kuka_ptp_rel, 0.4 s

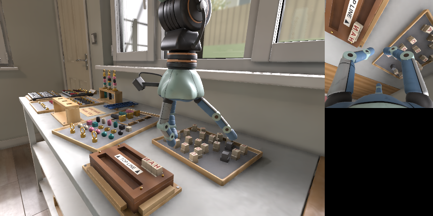R joints 9 26 104 3 40 -14, 458 -75 846, 0 1 -100, 100 5 0, 87, tips 0 -20 147, 18 10 147, -97 56 127. Torso joints 212. Base. Camera 183 -297 1003, 69 68 -25, 71 -71 2

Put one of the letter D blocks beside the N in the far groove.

PTP_REL {A1 -0.72, A2 8.20, A3 -14.34, A4 -0.89, A5 5.96, A6 -25.84}
GRIP(86.8)
